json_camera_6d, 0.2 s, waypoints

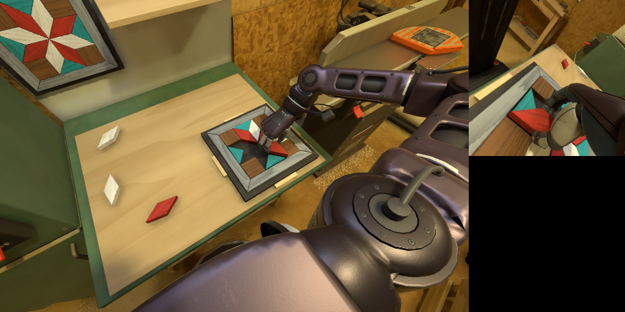R 113 -33 571, 0 53 85, -85 45 -28, 33, tips 12 16 104, 20 61 106, 5 61 105, -8 35 47, -18 35 43. Base. Head -32 58. Camera 525, 0 -53 -85
{"arm": {"position": [0.113, -0.033, 0.571], "rotation": [0.533, 0.719, -0.445, -0.846, 0.453, -0.282], "gripper": 0.033, "thumb": [0.012, 0.016, 0.104], "index": [0.020, 0.061, 0.106], "middle": [0.005, 0.061, 0.105], "ring": [-0.008, 0.035, 0.047], "little": [-0.018, 0.035, 0.043]}, "base": [0.000, 0.000, 0.000], "head": [-0.557, 1.013]}

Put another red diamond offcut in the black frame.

{"arm": {"position": [0.113, -0.033, 0.573], "rotation": [0.526, 0.723, -0.448, -0.850, 0.446, -0.279], "gripper": 0.018, "thumb": [0.014, 0.033, 0.101], "index": [0.019, 0.053, 0.104], "middle": [0.005, 0.053, 0.103], "ring": [-0.009, 0.035, 0.047], "little": [-0.018, 0.034, 0.043]}, "base": [0.000, 0.000, 0.000], "head": [-0.557, 1.013]}
